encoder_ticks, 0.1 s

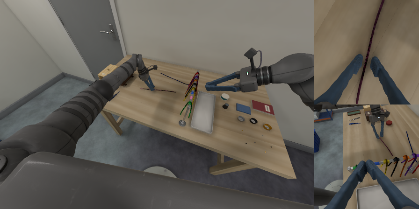R joints 50 63 -37 120 -98 76 -50, 494 -164 286, 25 75 -61, 96 -28 5, 0. L joints 67 15 -54 36 -135 96 -98, 716 156 24, 4 -37 -93, -99 -14 1, 20. Camera 94 12 619, 60 10 -79, 17 -99 0
2620,2759,1624,3410,933,2908,1483,0,2805,2215,1431,2459,512,3136,930,20

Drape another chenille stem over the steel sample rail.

2620,2759,1625,3410,933,2908,1482,0,2799,2209,1432,2447,514,3122,927,20
